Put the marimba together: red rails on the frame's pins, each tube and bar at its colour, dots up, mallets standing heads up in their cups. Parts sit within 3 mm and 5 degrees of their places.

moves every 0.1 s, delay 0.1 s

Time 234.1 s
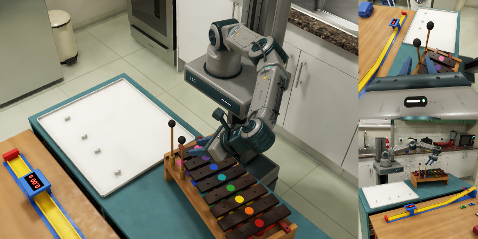C543 R511719456435564541551497586034e568680518

hold
hold
hold
hold
hold
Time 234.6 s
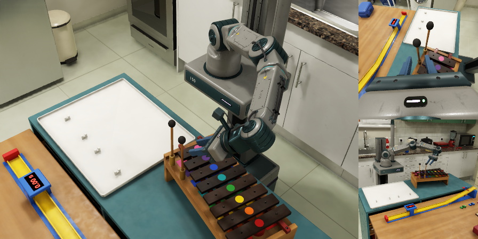C543 R511719456435564541551497586034e568680518

hold
hold
hold
hold
hold
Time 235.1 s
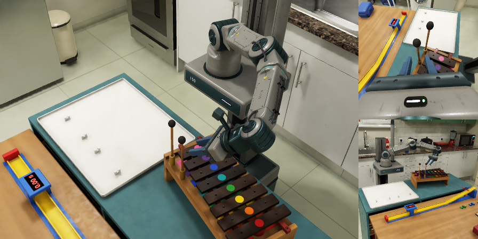C543 R511719456435564541551497586034e568680518

done
